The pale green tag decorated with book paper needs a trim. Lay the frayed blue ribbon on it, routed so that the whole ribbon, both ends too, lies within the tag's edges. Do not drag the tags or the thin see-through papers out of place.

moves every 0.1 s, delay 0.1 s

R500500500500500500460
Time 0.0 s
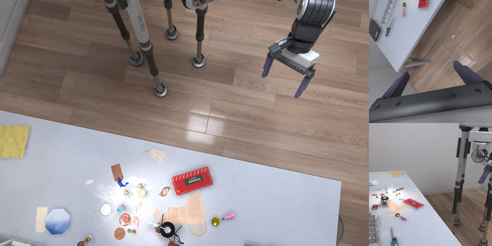C579 R570676313494586449436536568110e583683412

R496501498500500500460
R489502494500500500460
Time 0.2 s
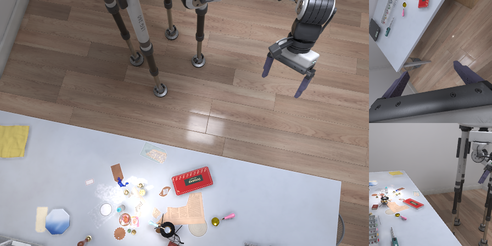C579 R570676312494586449436536568106e583683412

R476504486500500500460
R464506478500500500469
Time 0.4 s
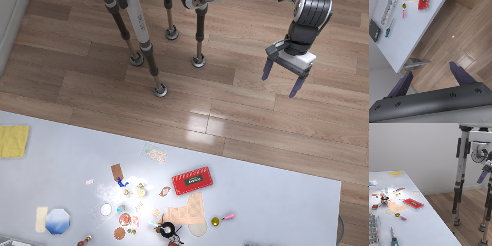C579 R566677310494586449436536568077e584682409

R455508473
R451509472
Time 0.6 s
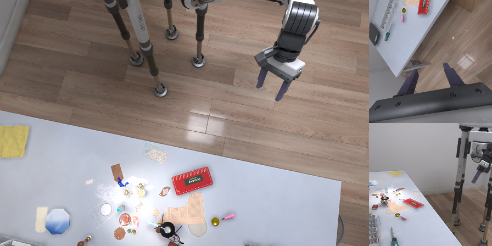C579 R557679304494586449436536568060e586681403

R449509471499500501500e510495456
R449509470498499503500e506499451
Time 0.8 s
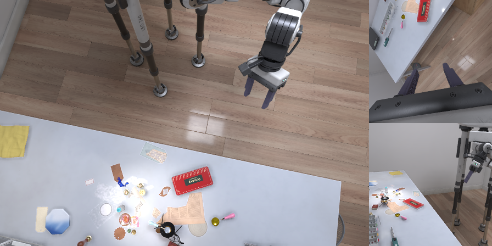C579 R546681298494586449436536568060e588679394

R448509470498499506500
R448509470497498508500
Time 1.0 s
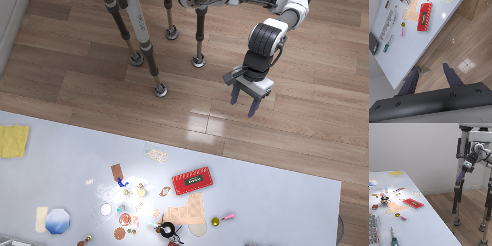C579 R536683292491585448434534567060e589679383

R448509470497498508500
R448509470497498508500
